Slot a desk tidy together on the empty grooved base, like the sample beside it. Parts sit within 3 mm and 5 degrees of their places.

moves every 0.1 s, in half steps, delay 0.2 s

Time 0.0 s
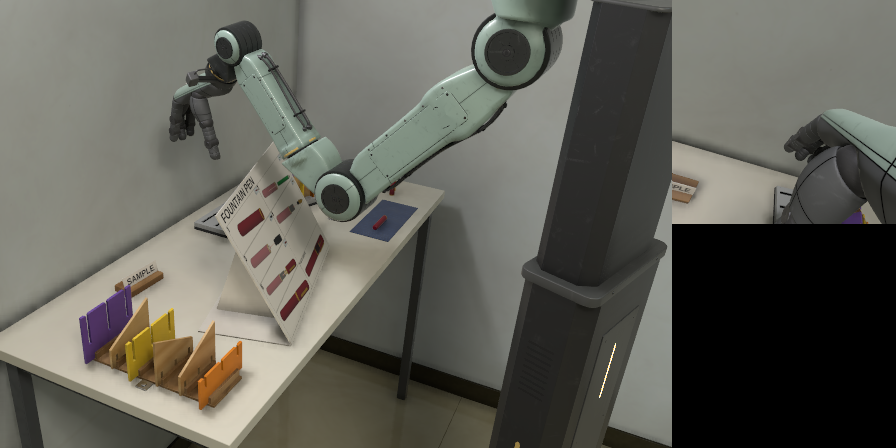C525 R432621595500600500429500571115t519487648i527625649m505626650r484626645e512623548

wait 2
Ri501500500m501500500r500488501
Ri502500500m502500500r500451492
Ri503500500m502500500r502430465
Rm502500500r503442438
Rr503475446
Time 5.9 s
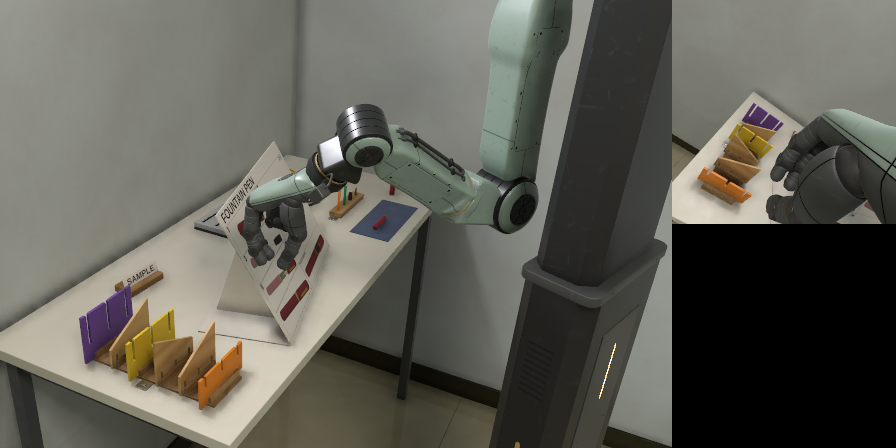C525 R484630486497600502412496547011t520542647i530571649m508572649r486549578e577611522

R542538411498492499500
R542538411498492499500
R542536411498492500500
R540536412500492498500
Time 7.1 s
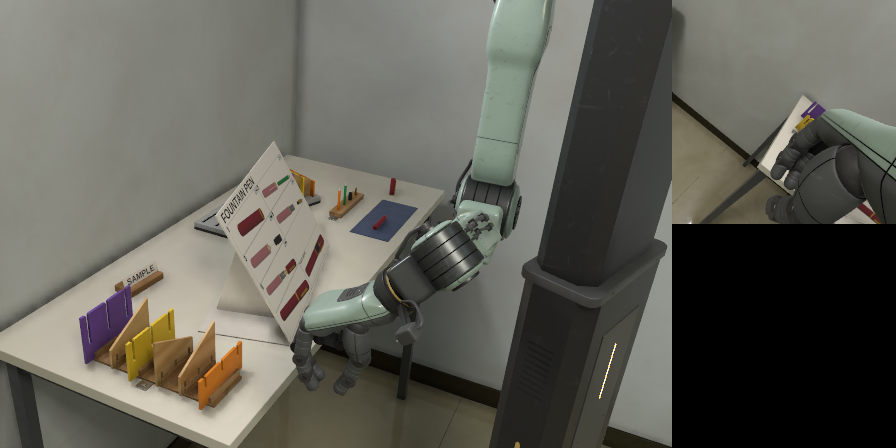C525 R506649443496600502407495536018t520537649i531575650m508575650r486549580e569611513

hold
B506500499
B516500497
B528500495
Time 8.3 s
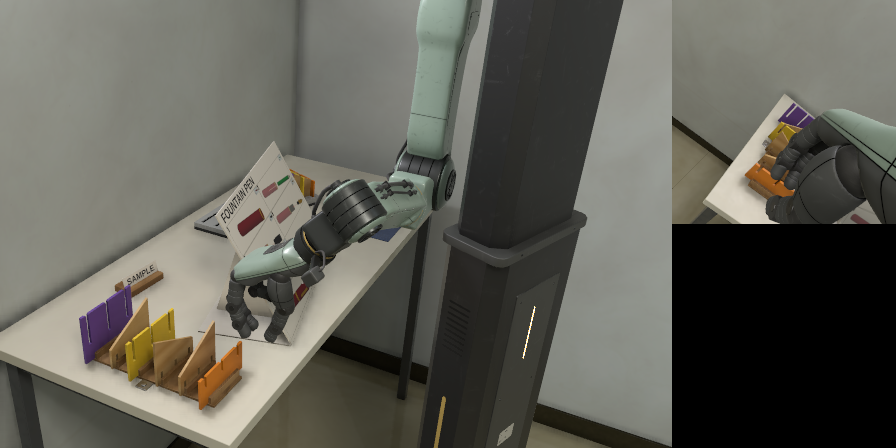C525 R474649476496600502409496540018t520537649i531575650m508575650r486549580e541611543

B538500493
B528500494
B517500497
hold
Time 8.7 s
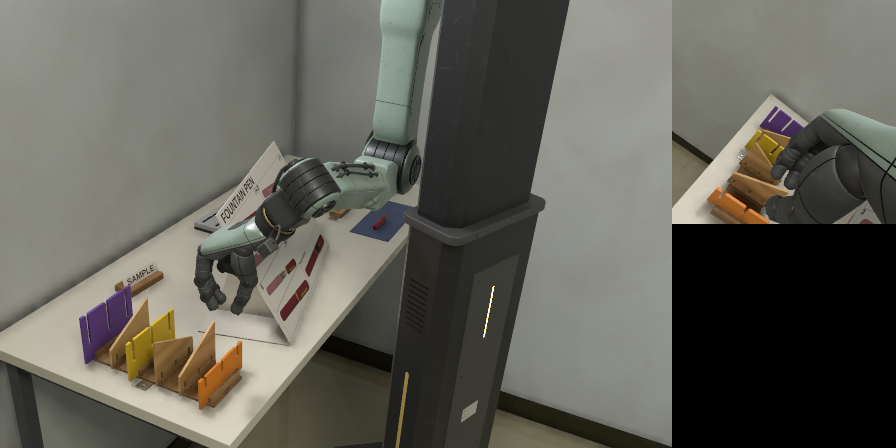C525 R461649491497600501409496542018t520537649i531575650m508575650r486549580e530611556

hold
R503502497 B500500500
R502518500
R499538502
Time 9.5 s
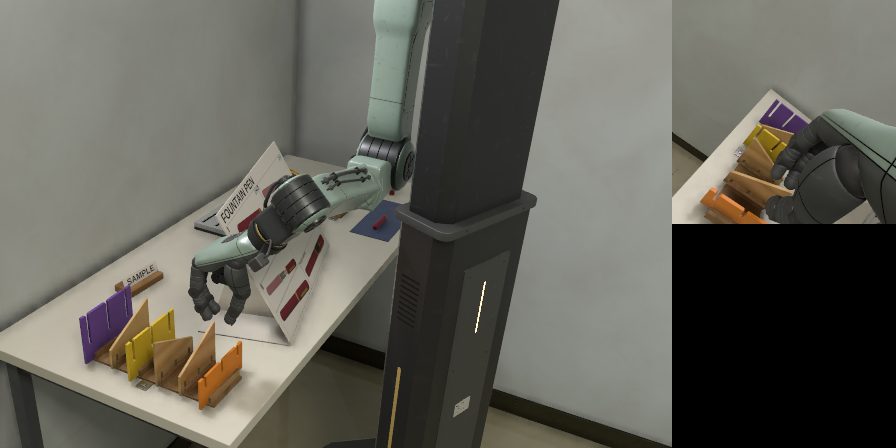C525 R460661492496600502409496542018t520537649i531575650m508575650r486549580e530611559

R502542500
R500526502
R500512502
hold
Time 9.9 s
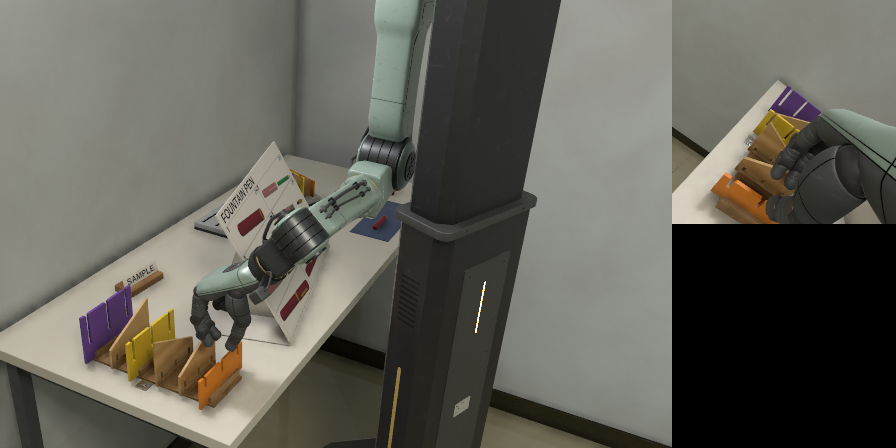C525 R460671492496600502410496542018t520537649i531575650m508575650r486549580e530611559

hold
R500500500
R500502500
R498512500500498498500
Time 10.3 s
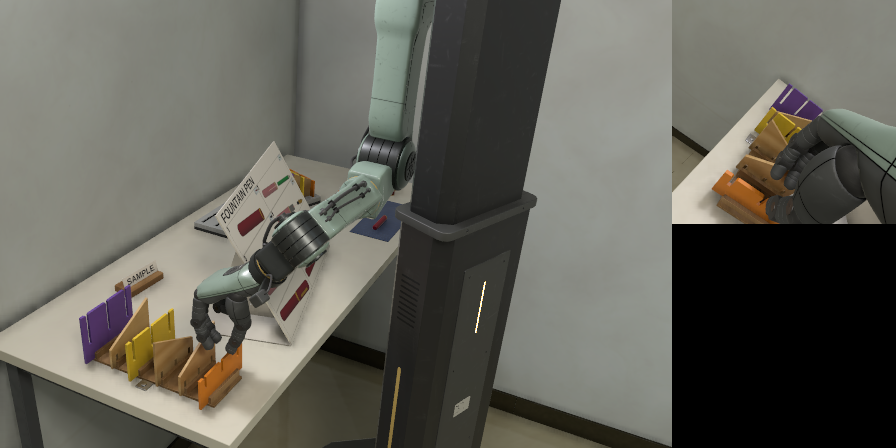C525 R461671492496600502409496542018t520537649i531575650m508575650r486549580e530611559

R498526500
R498538500500500500500
R500542500
R500534502
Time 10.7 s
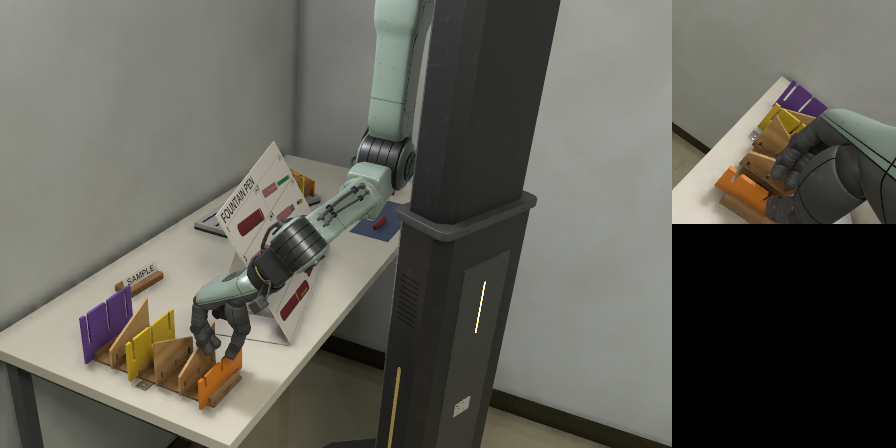C525 R460677492497600502409497542018t520537649i531575650m508575650r486549580e529611559

R500522500
R500510500
hold
hold
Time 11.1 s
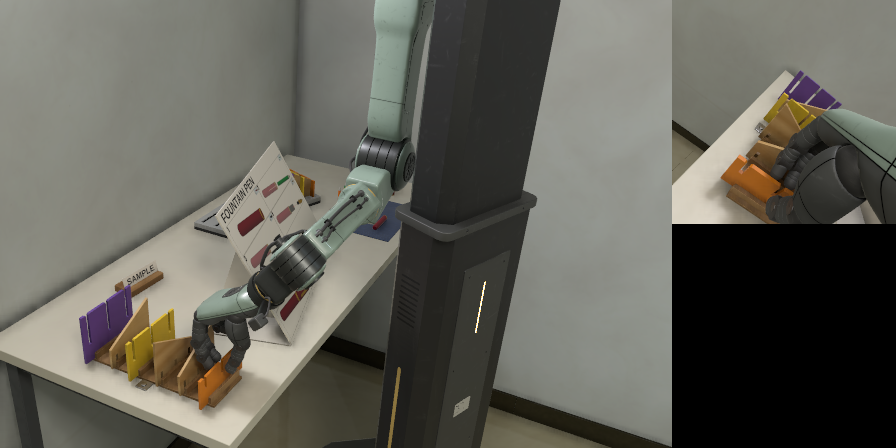C525 R460682492497600502409496542018t520537649i531575650m508575650r486549580e529611558

Rt500502500i500498500m500499500
Rt500505500i500495500m500496500
Ri500495500
Rt500504500i500494500m500495500
Rt500504500i500494500m500495500
Rt500504500i500494500m500495500
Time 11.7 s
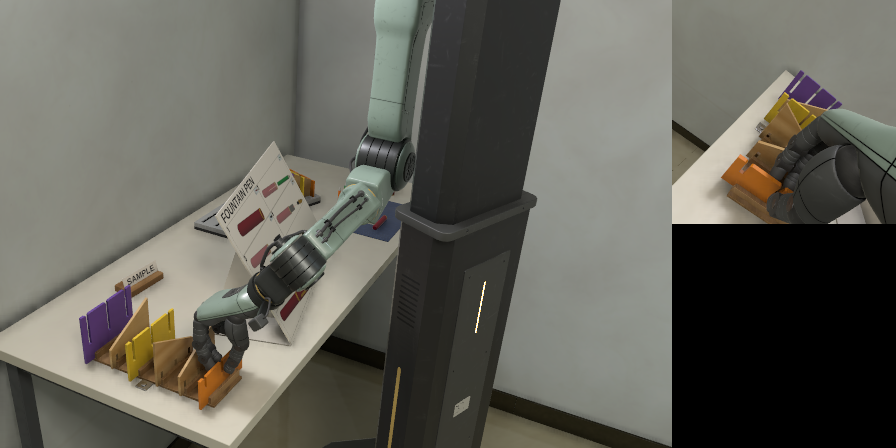C525 R460682492497600502409497542009t520542649i531570650m508571650r486549580e529611558

Rt500504500i500494500m500495500
Rt500499500i500499499m500495500
Rt500504498i499496498m500499499
Rt501512496i498494498m500498498r500500497
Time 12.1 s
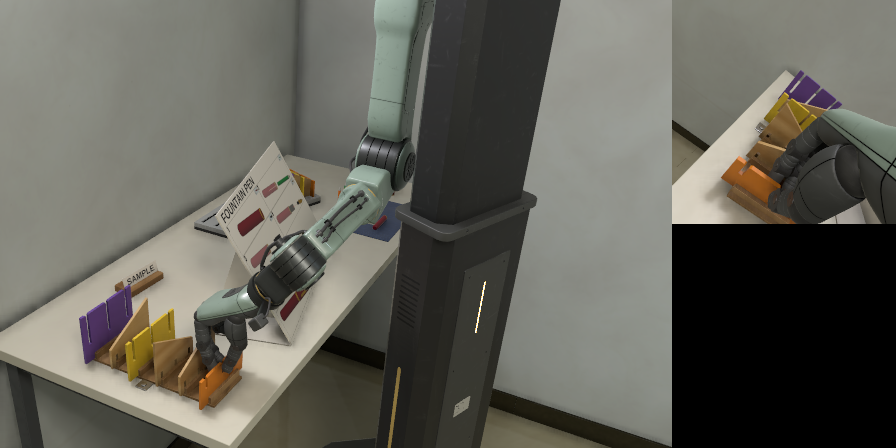C525 R460682492497600501409496542002t520544649i531565651m508565650r486549580e529611558

Rt502519493i498492497m500495496
Rt502519494i498491497m499493497r500500496
R500498500i498490496m499493497r500500497
R500490500t502517494r500500497
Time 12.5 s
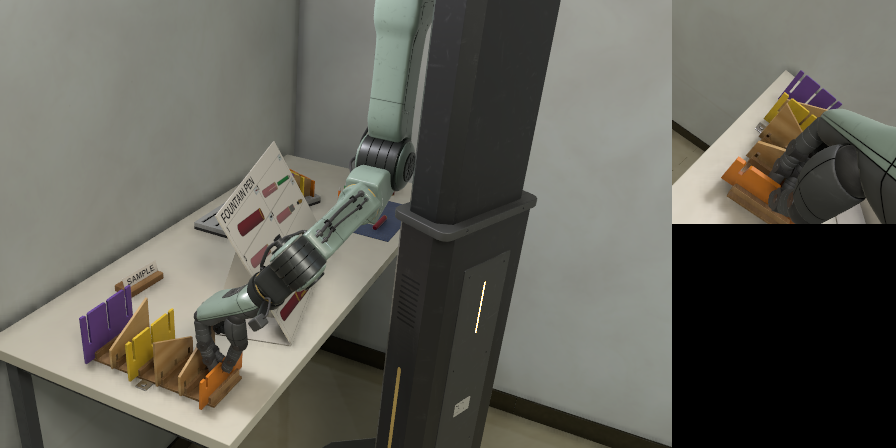C525 R460682492497600502409496542000t520546648i531564650m508565649r486549577e529611558

R500482500r500500497
R500472500r500501497
R500468500
R500478500r500501497
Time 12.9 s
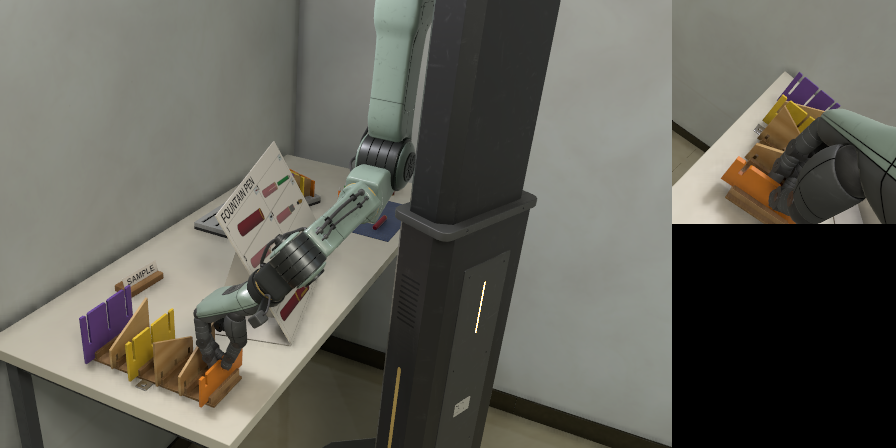C525 R460679492497600501409496542000t520546648i531564650m508565649r486549573e529611559

hold
Rr500501497
hold
R500496502
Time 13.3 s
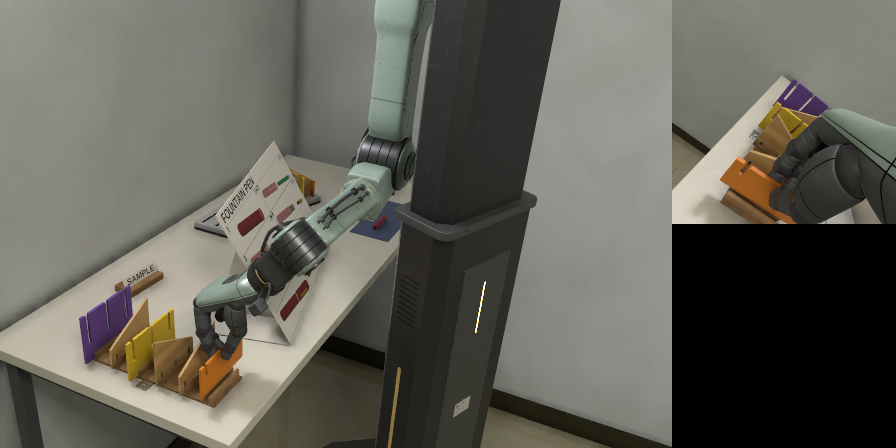C525 R460676492497600501409497542000t520546648i531564650m508565649r486550569e530611559

R499478504
R494458510501498498500
R487438522501498496500
R480424534503496495500
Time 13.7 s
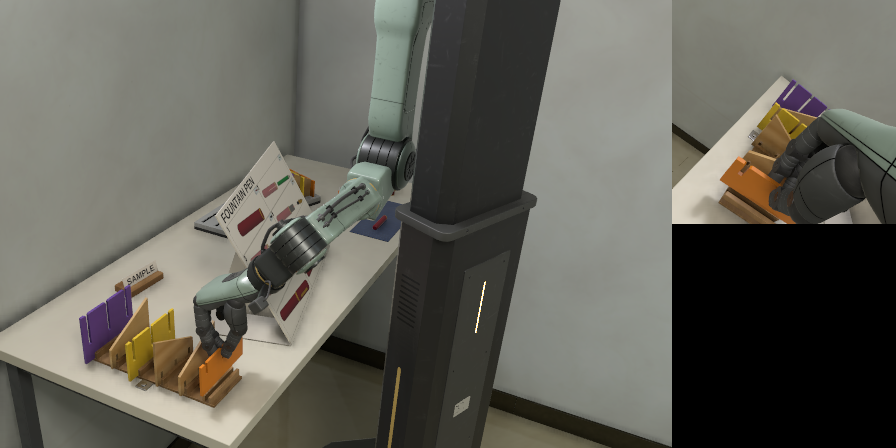C525 R460672492497600502409497542000t520546648i531564650m508565649r486551568e530611560

R469422549505494495500
R456432563505494495500
R444454574505492497500
R438472582506492499500
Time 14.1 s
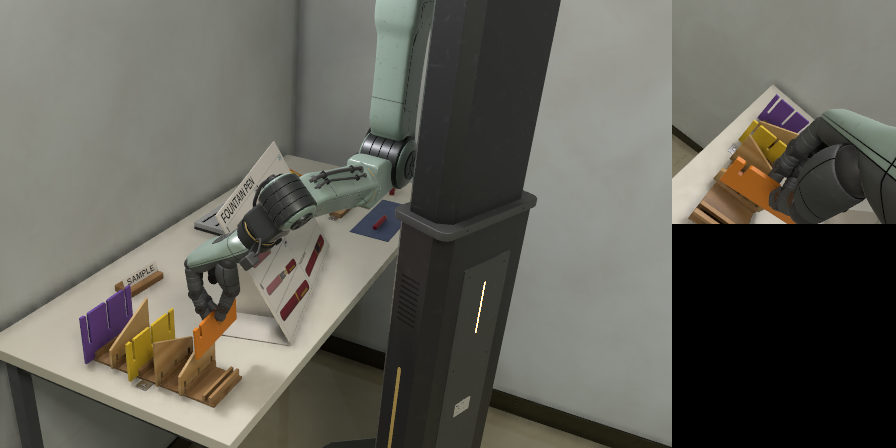C525 R454656502501600503408500538000t520546648i531564650m508565649r486551568e532611563

R436488584506494500500
R437498588507494502500
R445502592507494502500
R454506596506496500500
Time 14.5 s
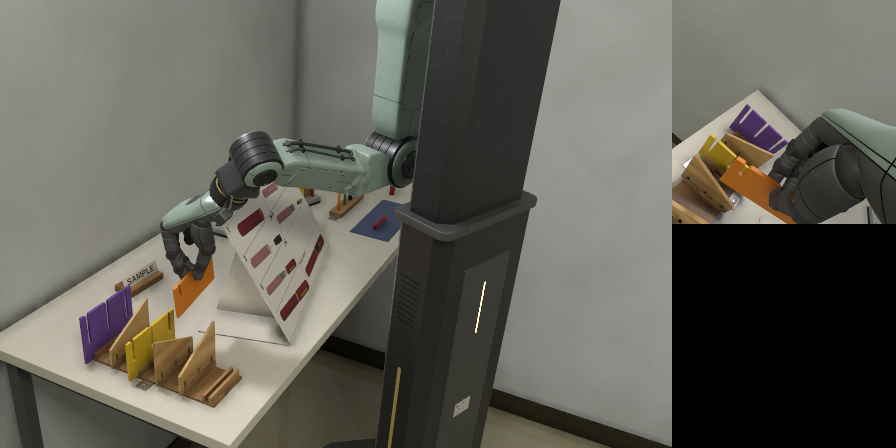C525 R441651520503600507406500533000t520546648i531564650m508565650r486551568e534611564

R470508602508500498500
R487510606508502498500
R498510608507502496500
R506510608509504494500
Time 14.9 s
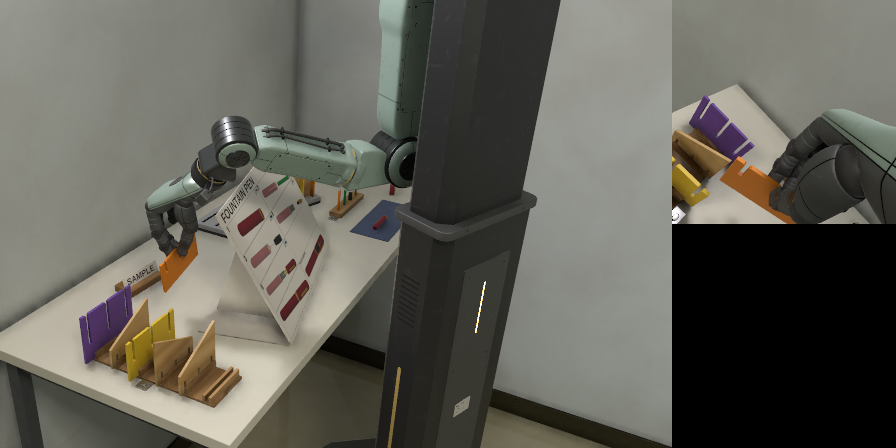C525 R432652542504599512405501531000t520546648i531564650m508565650r486551568e538611565

R508510607509504494500
R510512607507504494500
R510512607507504494500
R510512607509504494500
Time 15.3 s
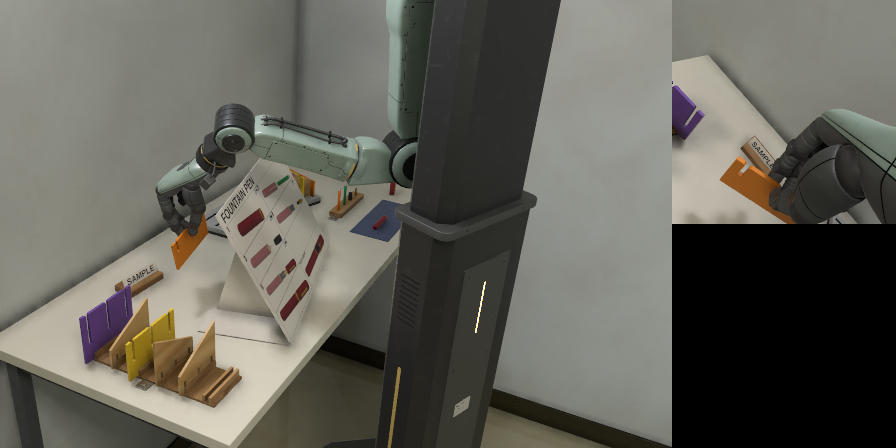C525 R434654566510598516406504533000t520546648i531564650m508565650r486551568e542611563

R512514606508504492500
R510512607506504492500
R508512607507504494500
R511514609509504494500
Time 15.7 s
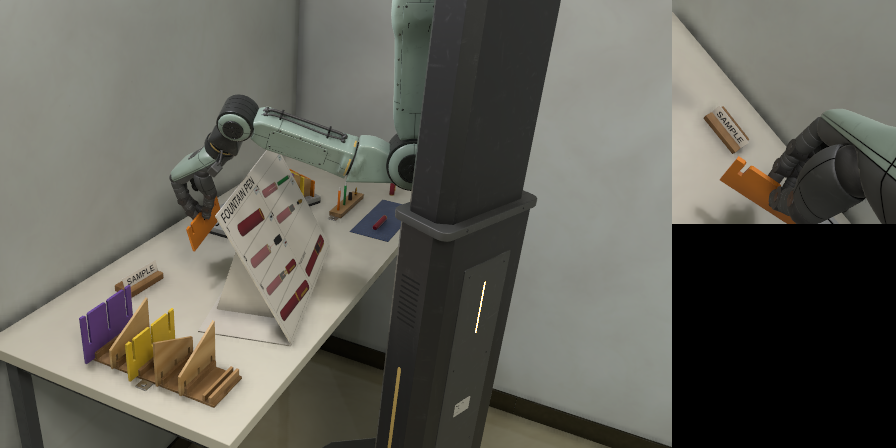C525 R437656590516597520407508536000t520546648i531564650m508565650r486551568e541611561

R511514609508504492500
R510512607506502492500
R510514607506502492500
R510516607507504494500
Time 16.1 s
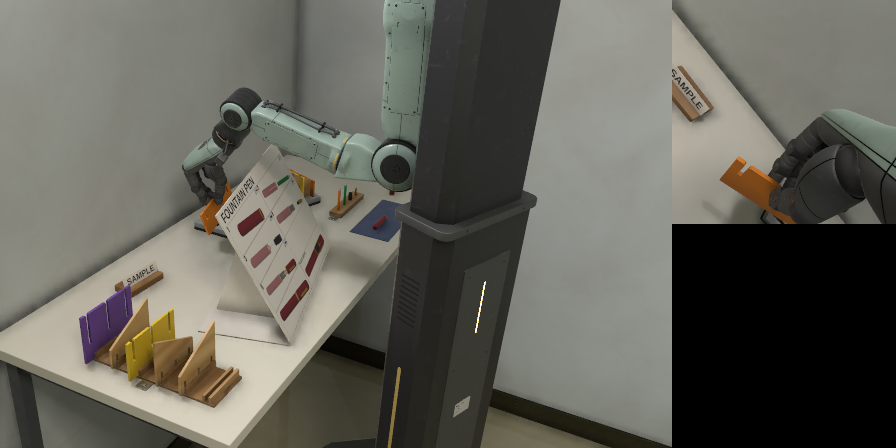C525 R439659614521595524408511538000t520546648i531564650m508565650r486551568e534611561

R508520607509504494500
R509526601506502492500
R506534583505500495500
R504540559505502497500
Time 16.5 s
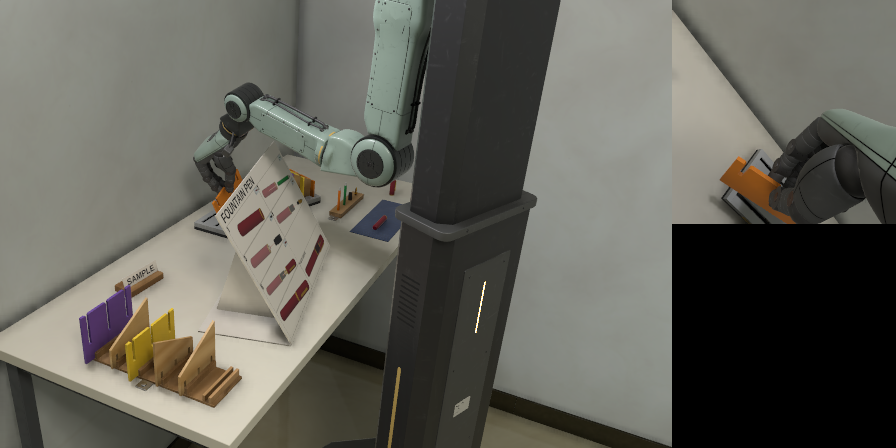C525 R442663638527592527410514541000t520546648i531564650m508565650r486551568e525611567

R503538528
R500530506
R500516498
hold
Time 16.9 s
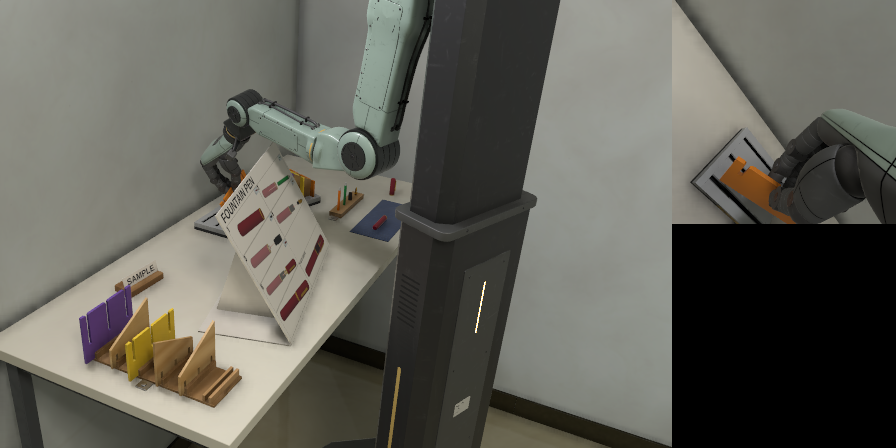C525 R443670649530591528411516542000t520546648i531564650m508565650r486551568e522611570

R500502498
hold
hold
hold
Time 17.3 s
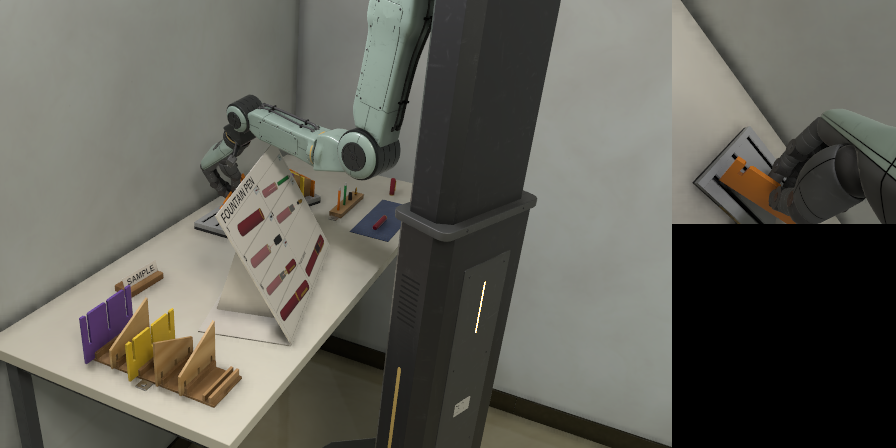C525 R443672649529591529411516542000t520546648i531564650m508565650r486551568e522611570

R500504498
R499508496500498502500
R499510496
R500508498
R500510500498502500500
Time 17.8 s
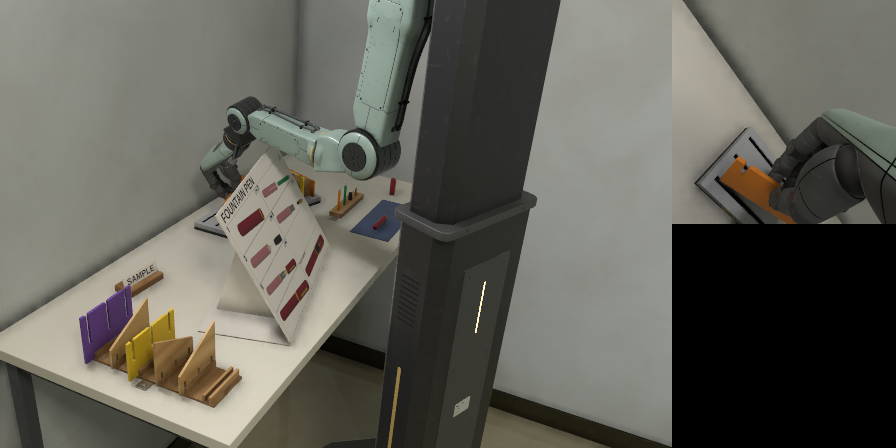C525 R443673648528591529410515541000t520546648i531564650m508565650r486551568e522611569

R502512501494502501500
R506512509485502506500
R510512514476506512500
R513516517470506514500
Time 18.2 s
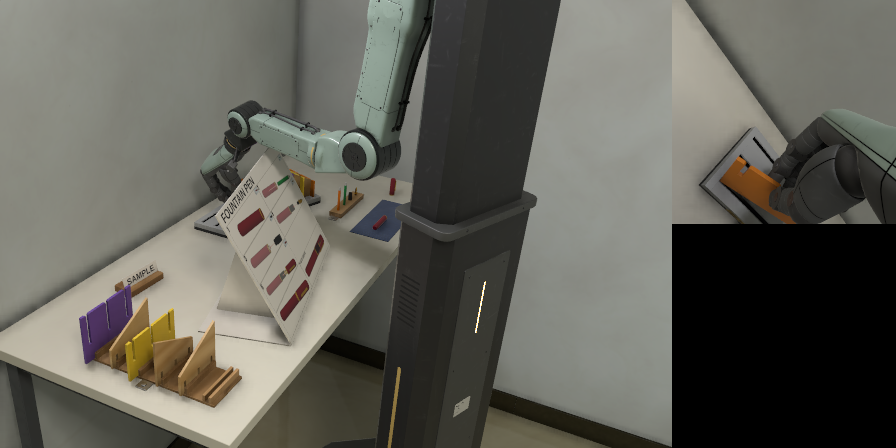C525 R443675648528593526410515542000t519546648i531564650m508565649r486551568e522611571

R513518517468506514500
R513520517468506514500
R514520515470506514500
R512516507481504505500t504516494i497489495m500493496r500501499
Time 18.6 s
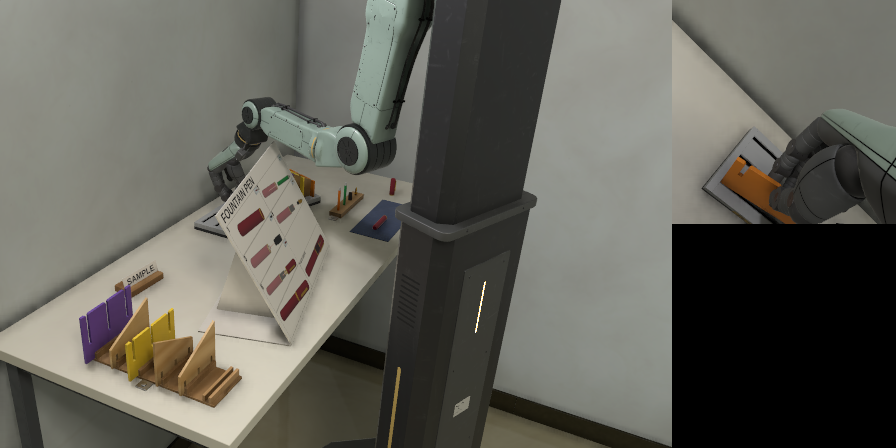C525 R445678652518598504411515542000t519546648i531564650m508565649r486551568e519610577

R510514500491502496500
R511516495494500493500
R511518493496500493500
R507514494
